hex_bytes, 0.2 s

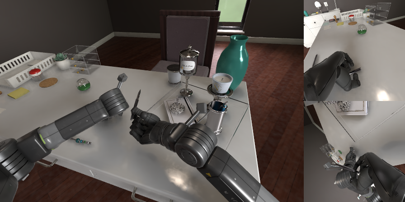R -89 328 358, -80 -33 50, -15 92 37, 0, tips 17 36 106, 19 54 107, 6 45 63, -10 43 56, -22 42 51. L -199 470 507, 16 88 44, 94 0 -33, 14, tips 17 -27 106, 17 -68 107, 6 -44 74, -10 -40 66, -22 -39 59. Camera 479, -5 63 77, 100 7 0

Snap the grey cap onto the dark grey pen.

800800800800800800FF98008008008008008008008008008008008008008008007CE7FE862800800800DA5800800800800800800800800800800800800800800800
